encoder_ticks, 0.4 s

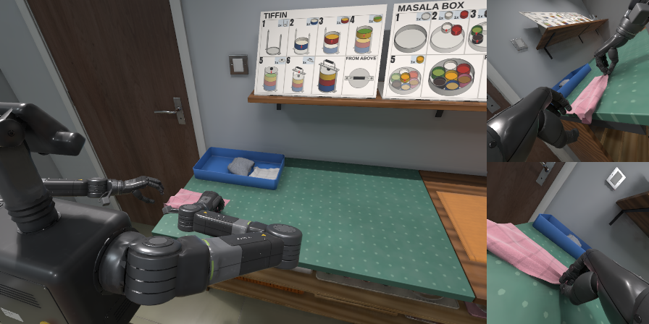R joints 63 41 -87 125 -4 -84 88, 490 -110 804, 43 0 -90, 90 0 43, 0, tips 15 33 124, 23 45 124, 4 45 125, -13 47 122, -28 49 109. L joints 77 65 -98 112 4 0 72, 488 142 820, 30 -46 -84, -58 61 -54, 37, tips 15 -20 124, 21 -72 125, 4 -72 125, -12 -73 122, -27 -75 109. Torso joints 218. Base. Camera -175 -488 1509, 79 28 -55, 29 -96 -7
2768,2517,1058,3475,2001,1092,3050,0,15,33,124,23,45,124,4,45,125,-13,47,122,-28,49,109,2925,2787,931,3325,2097,2051,2871,37,15,-20,124,21,-72,125,4,-72,125,-12,-73,122,-27,-75,109,218,0,0,2048

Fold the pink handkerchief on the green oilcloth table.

2768,2517,1058,3475,2001,1092,3050,0,17,52,117,20,37,120,5,42,122,-13,47,122,-28,49,109,2968,2750,917,3455,2158,1696,2905,34,15,-22,124,21,-72,125,4,-71,125,-12,-72,122,-27,-75,109,218,0,0,2048
